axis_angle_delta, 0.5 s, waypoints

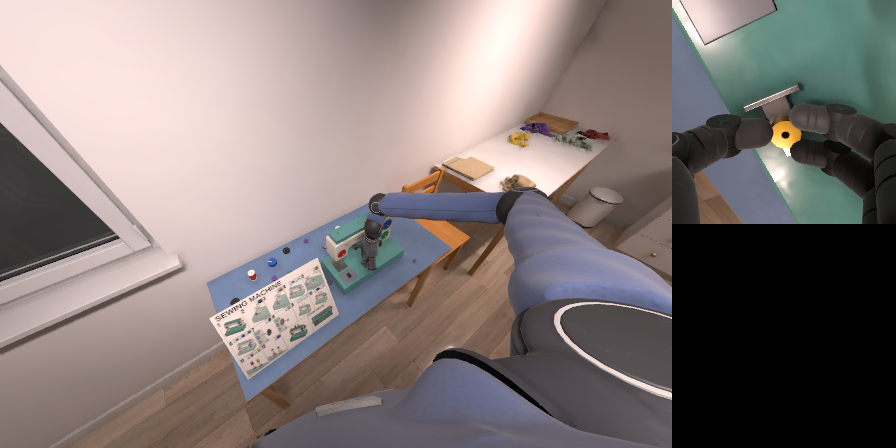R 688 -404 827, 2 -2 -100, 98 -19 2, 13, tips 0 -20 159, 15 14 160, -15 16 160. Base. Head -20 45. Camera 133 -37 1745, 66 -24 -71, -34 -94 0

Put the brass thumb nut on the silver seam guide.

position: 0.1 -0.1 0.2; rotation: 0.02 -0.05 -1.00 8.8; gripper: 0.0; thumb: 0.0 0.7 -0.3; index: 0.0 -0.4 -0.2; middle: 0.0 -0.5 -0.2
base: 0.0 0.0 0.0
